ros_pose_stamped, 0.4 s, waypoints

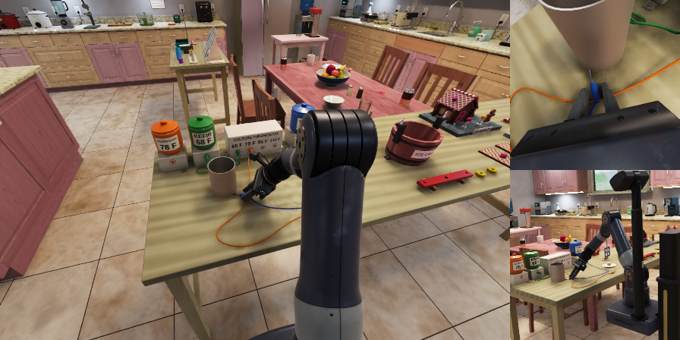R 568 30 16, 28 59 -76, 91 -41 1, 27. Base. Head -14 40. Camera 24 132 588, 74 -19 -64, -24 -97 0
pose: {position: {x: 0.5676, y: 0.0302, z: 0.0165}, orientation: {x: -0.788, y: -0.510, z: -0.293, w: 0.181}}
gripper: {position: 0.0274}
base: {forward: 0.0000, left: 0.0000, turn_left: 0.000}
head: {pan: -0.247, tilt: 0.694}

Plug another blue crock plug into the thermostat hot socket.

pose: {position: {x: 0.5672, y: 0.0308, z: 0.0136}, orientation: {x: -0.784, y: -0.515, z: -0.294, w: 0.182}}
gripper: {position: 0.0223}
base: {forward: 0.0007, left: -0.0001, turn_left: 0.001}
head: {pan: -0.249, tilt: 0.694}
